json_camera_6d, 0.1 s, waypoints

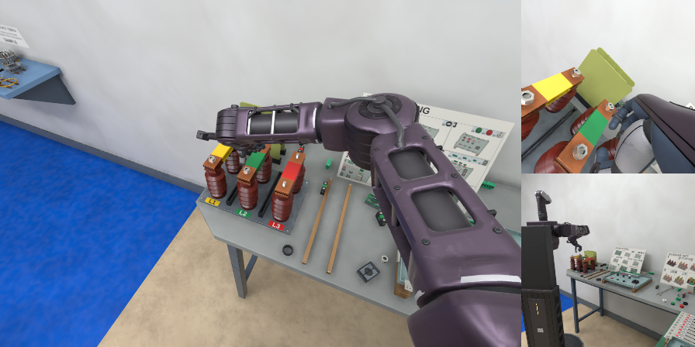R -35 -46 689, 0 65 76, 31 -72 62, 16, tips 14 19 91, 14 60 91, 6 37 62, -8 33 56, -18 33 50. Base. Head -9 49. Camera 717, 0 -66 -75
{"arm": {"position": [-0.035, -0.046, 0.689], "rotation": [-0.951, -0.233, 0.205, 0.310, -0.720, 0.620], "gripper": 0.016, "thumb": [0.014, 0.019, 0.091], "index": [0.014, 0.060, 0.091], "middle": [0.006, 0.037, 0.062], "ring": [-0.008, 0.033, 0.056], "little": [-0.018, 0.033, 0.050]}, "base": [0.000, 0.000, 0.000], "head": [-0.151, 0.852]}

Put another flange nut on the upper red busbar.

{"arm": {"position": [-0.037, -0.046, 0.689], "rotation": [-0.951, -0.233, 0.205, 0.310, -0.720, 0.620], "gripper": 0.017, "thumb": [0.014, 0.019, 0.091], "index": [0.014, 0.060, 0.091], "middle": [0.006, 0.037, 0.062], "ring": [-0.008, 0.033, 0.056], "little": [-0.017, 0.033, 0.050]}, "base": [-0.002, -0.019, -0.022], "head": [-0.148, 0.852]}
